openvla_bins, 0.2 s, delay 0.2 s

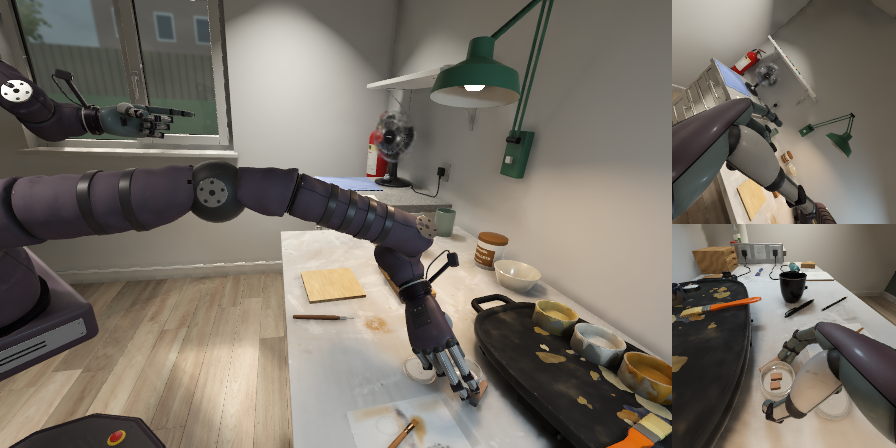R 236 268 562, 53 82 20, -17 34 -92, 66, tips 15 2 140, 24 82 140, 6 82 140, -9 32 70, -22 32 62. L -385 -251 700, 96 11 -25, -28 33 -90, 82, tips 15 25 137, 15 -109 141, 7 -35 80, -9 -32 70, -23 -31 63. Camera 458, 4 -94 -35

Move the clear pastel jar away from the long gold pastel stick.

128 128 128 128 128 128 128 128 131 128 128 124 128 128 124 128 128 128 128 128 128 128 128 128 128 128 128 128 183 128 128 128 128 128 128 128 128 128 128 128 128 128 128 128
